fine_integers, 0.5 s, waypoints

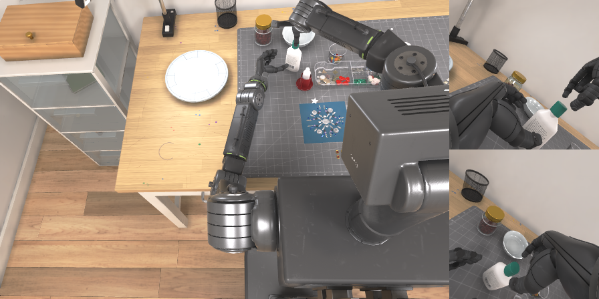R 702 21 937, 0 0 -100, 98 -19 0, 25, tips 13 13 105, 13 65 105, 5 37 63, -9 33 55, -18 33 50. L 676 73 867, 49 -86 -17, -87 -50 0, 56, tips 13 -5 105, 18 -74 106, 3 -74 105, -10 -74 102, -23 -75 92. Camera -48 174 1706, 42 9 -90, 1 -100 -9
70214,2130,93731,-24223,-19989,-25,2544,1267,1285,10462,1302,6517,10540,508,3663,6293,-861,3335,5529,-1819,3303,4965,67555,7298,86725,17341,-10103,14647,5580,1266,-529,10465,1766,-7367,10561,344,-7370,10536,-1045,-7431,10218,-2270,-7536,9156

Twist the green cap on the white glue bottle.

70265,2218,91270,-24220,-19994,-21,0,1322,2787,10263,1409,4887,10351,511,3662,6192,-864,3342,5507,-1798,3304,4963,67570,7307,86713,17342,-10102,14645,5558,1282,-530,10463,1768,-7347,10561,343,-7359,10535,-1047,-7419,10218,-2264,-7536,9156
